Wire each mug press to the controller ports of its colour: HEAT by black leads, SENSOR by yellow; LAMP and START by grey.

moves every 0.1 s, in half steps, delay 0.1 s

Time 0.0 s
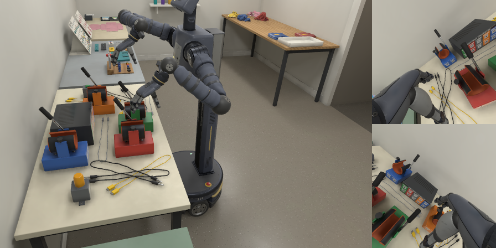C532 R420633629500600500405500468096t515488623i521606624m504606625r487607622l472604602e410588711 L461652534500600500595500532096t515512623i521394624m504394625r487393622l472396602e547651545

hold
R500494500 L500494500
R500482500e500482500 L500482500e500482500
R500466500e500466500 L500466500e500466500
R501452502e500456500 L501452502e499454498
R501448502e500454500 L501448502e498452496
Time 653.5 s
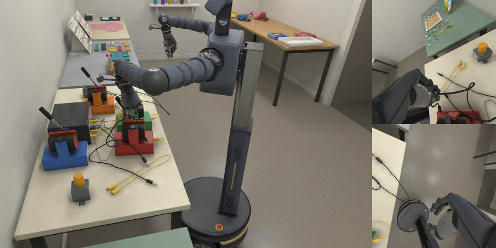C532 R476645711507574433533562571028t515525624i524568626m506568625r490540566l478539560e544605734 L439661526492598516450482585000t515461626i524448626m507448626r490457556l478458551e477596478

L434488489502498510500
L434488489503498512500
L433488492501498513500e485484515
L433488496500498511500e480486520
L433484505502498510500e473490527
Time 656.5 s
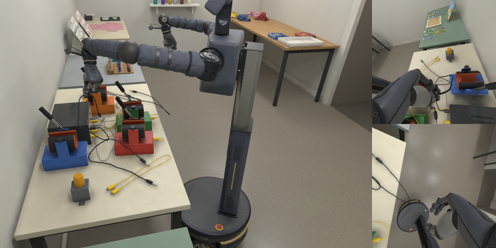C532 R476645711507574433533562571028t515525624i524568626m506568625r490540566l478539560e544605734 L387648559467594499437478575000t515461626i524448626m507448626r490457556l478458551e447588531

hold
hold
hold
hold
hold
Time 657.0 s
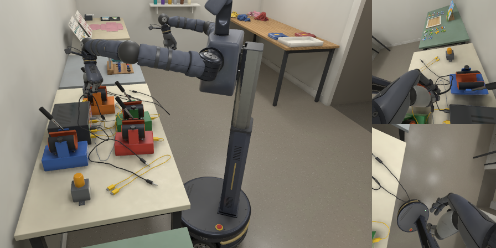C532 R476645711507574433533562571028t515525624i524568626m506568625r490540566l478539560e544605734 L387648559467594499437478575000t515461626i524448626m507448626r490457556l478458551e447588531

hold
hold
hold
hold
hold
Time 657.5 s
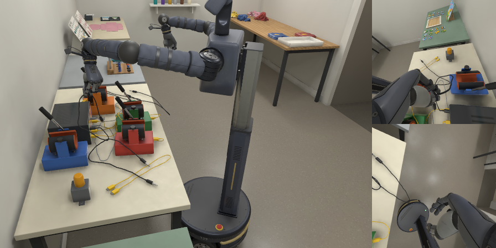C532 R476645711507574433533562571028t515525624i524568626m506568625r490540566l478539560e544605734 L387648559467594499437478575000t515461626i524448626m507448626r490457556l478458551e447588531

hold
hold
hold
hold
hold
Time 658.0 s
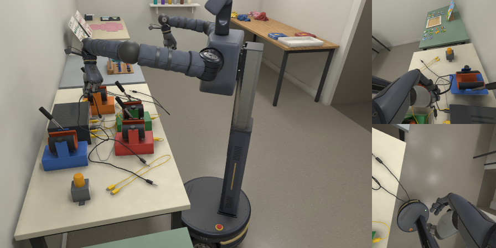C532 R476645711507574433533562571028t515525624i524568626m506568625r490540566l478539560e544605734 L387648559467594499437478575000t515461626i524448626m507448626r490457556l478458551e447588531

hold
hold
hold
hold
hold
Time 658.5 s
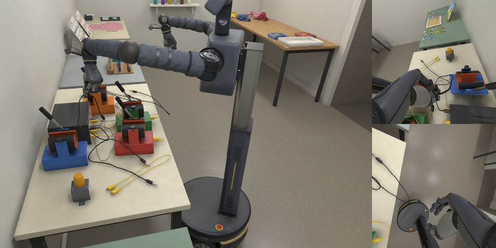C532 R476645711507574433533562571028t515525624i524568626m506568625r490540566l478539560e544605734 L387648559467594499437478575000t515461626i524448626m507448626r490457556l478458551e447588531

hold
hold
hold
hold
hold
